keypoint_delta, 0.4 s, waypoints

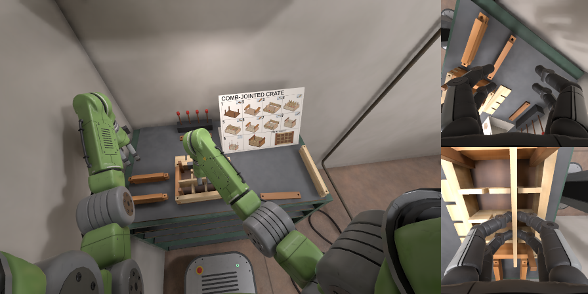R -68 691 334, 1 100 0, 15 0 -99, 2, tips 19 -8 147, 18 10 147, -18 9 146, -18 -9 146. L -374 604 400, 0 100 0, -63 0 78, 68, tips 18 42 146, 18 -42 146, -18 -42 146, -18 42 146. Base. Head -6 54. Camera 797, 0 81 59, 100 0 0

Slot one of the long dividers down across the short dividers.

R500518500501499496499499505t500517492i500476487m500479489r500521489 L500500500503500497497500504t500500500i500500500m500500500r500500500 B500500500 E500500
